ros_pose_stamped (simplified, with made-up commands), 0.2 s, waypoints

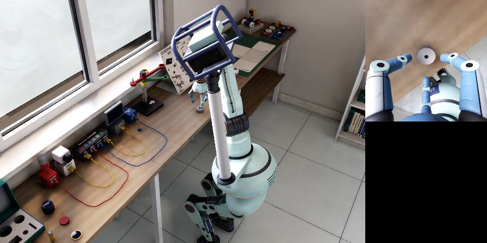R 287 -220 70, 0 -1 -100, -97 -24 0, 66, tips 0 -42 146, 36 21 146, -35 21 147. Base. Camera -576 1255 1309, 43 -65 -63, -83 -55 0
pose: {position: {x: 0.2867, y: -0.2204, z: 0.0703}, orientation: {x: 0.788, y: -0.616, z: 0.002, w: 0.002}}
gripper: {position: 0.0665}
thumb: {thumb_x: 0.0000, thumb_y: -0.0416, thumb_z: 0.1462}
index: {index_x: 0.0358, index_y: 0.0207, index_z: 0.1462}
middle: {middle_x: -0.0353, middle_y: 0.0206, middle_z: 0.1465}
base: {forward: 0.0000, left: 0.0000, turn_left: 0.000}

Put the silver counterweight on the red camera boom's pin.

pose: {position: {x: 0.2888, y: -0.2238, z: 0.0398}, orientation: {x: 0.791, y: -0.612, z: 0.002, w: 0.001}}
thumb: {thumb_x: 0.0000, thumb_y: -0.0415, thumb_z: 0.1462}
index: {index_x: 0.0361, index_y: 0.0205, index_z: 0.1463}
middle: {middle_x: -0.0352, middle_y: 0.0204, middle_z: 0.1466}
base: {forward: 0.0000, left: -0.0001, turn_left: 0.000}
